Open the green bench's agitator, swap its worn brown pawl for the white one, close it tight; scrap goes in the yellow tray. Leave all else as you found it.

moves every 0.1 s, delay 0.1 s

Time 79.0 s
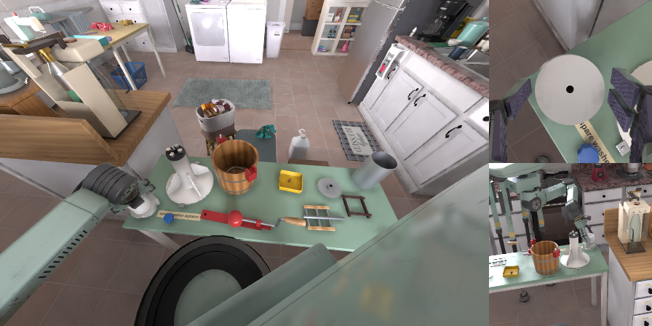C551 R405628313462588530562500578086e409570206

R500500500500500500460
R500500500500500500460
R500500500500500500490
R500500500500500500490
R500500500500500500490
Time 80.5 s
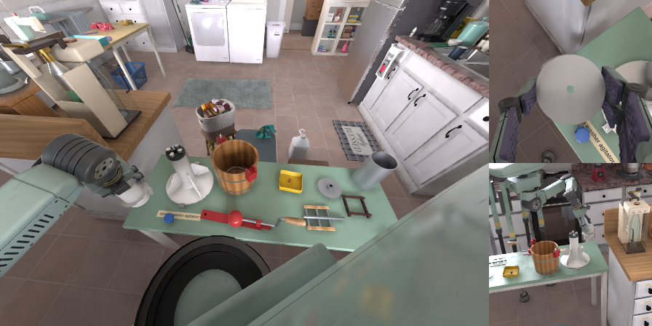C551 R407605315465588532568500573069e411559207

R523449518500510500500
R525452521500510500500
R528455524500510500500
R531458526501510500500
R534462528501509500500e497481537
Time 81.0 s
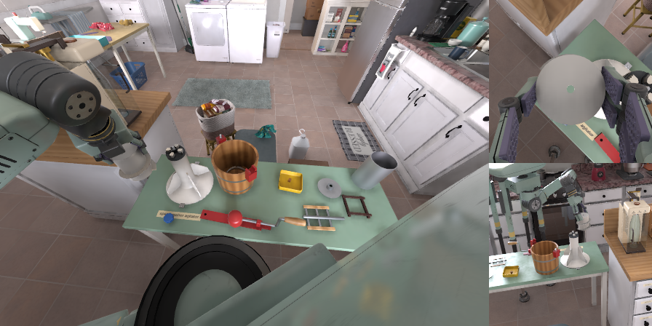C551 R420579325471588537580501560069e410546218

R536466529501509500500e492493546
R536476529501507500500e494494546
R532489526501506500500e499492538
R523508519500504500500
R513523510500503500500
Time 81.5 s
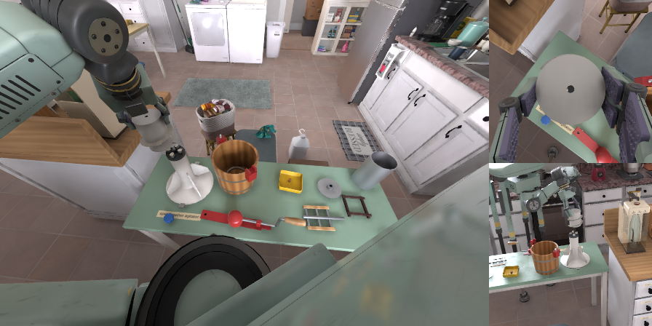C551 R437565339476588542587500549069e408539239

R504526504501502500500
R501520500
R500510499
hold
hold
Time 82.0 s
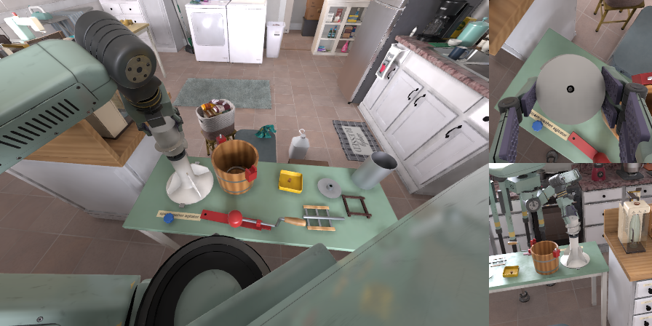C551 R441575341478587543589500546069e407542241

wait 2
R500502500
R500504501
R500506501
R500508500
R500510499
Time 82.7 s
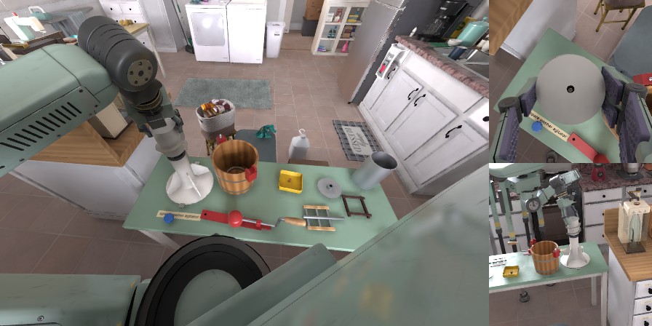C551 R441576342478587543589500546069e407543241

R500511499
R500515500
R500520500
R500525500
R500526500
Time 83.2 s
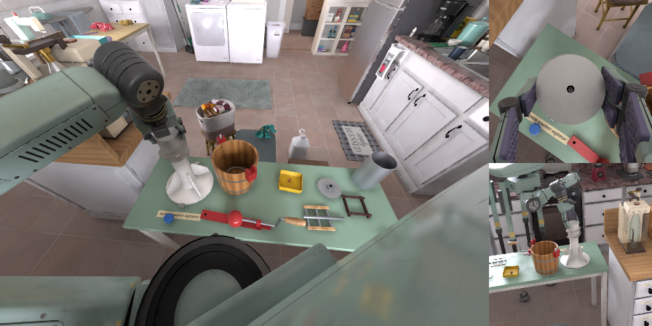C551 R441584342478587543589500546069e406545241

R500524500
R500521500
R500517500
R500513500
R500510500
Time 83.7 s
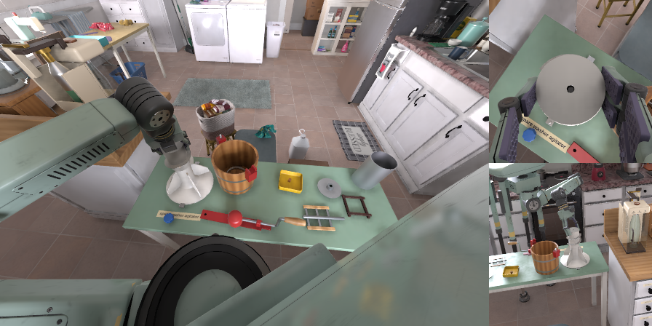C551 R441596342478587543589500546069e404550241

R500508499
R500505499
hold
hold
R500502500499500500523
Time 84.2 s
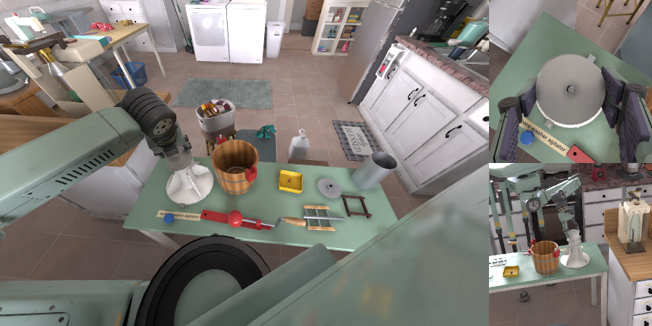C551 R441599342478587543589500546069e404552241

hold
hold
hold
hold
hold
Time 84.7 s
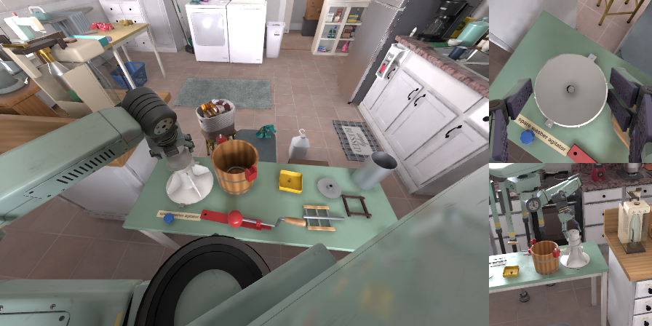C551 R441599342478588543589500546092e404551241

R501496499
R501491498
R502481496500500500460
R503471494500500500460
R507468489500500499460
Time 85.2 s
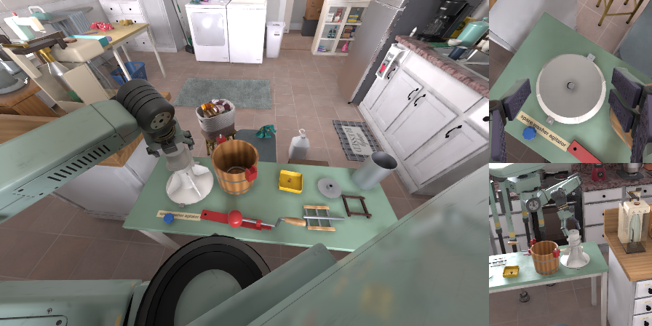C551 R441594340478588543589500546089e404550240

R511474483498499498463
R512489474495499497500
R510507465493499496500
R505522459492498495500
R499532460490498494500
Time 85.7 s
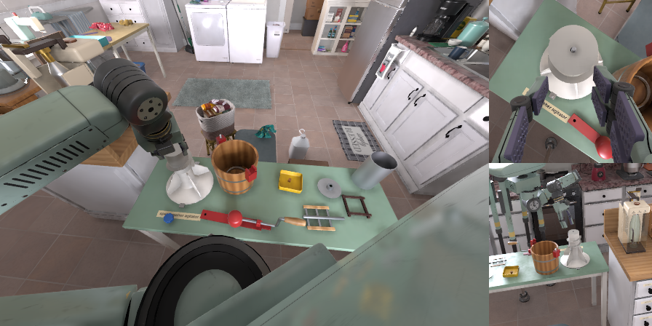C551 R446588328481591536588499547049e406546234

R493539463489497493500e498526475
R488541467488497493500
R485543470488497493500
R482543474488498494500
R480543478489498494500
